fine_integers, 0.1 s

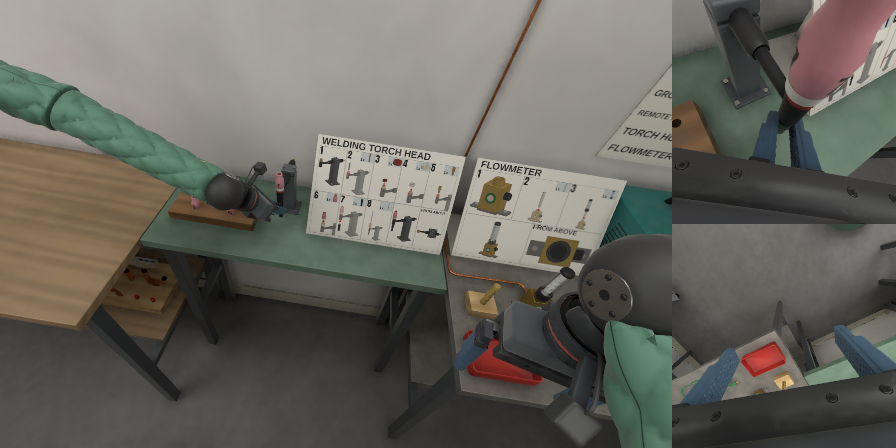R 498 -611 1212, 0 0 -100, 0 100 0, 110. L 853 -81 950, 65 -31 -69, -43 -90 0, 15. Base. Camera 289 -422 1604, 65 19 -73, 38 -92 10
49828,-61059,121209,-5,-31398,-7,11000,85299,-8065,95029,26771,-6003,11381,1469,0,0,0

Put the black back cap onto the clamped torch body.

49824,-61074,121199,-7,-31402,-21,11000,85331,-8110,95574,26779,-6002,11372,877,2,-1,3
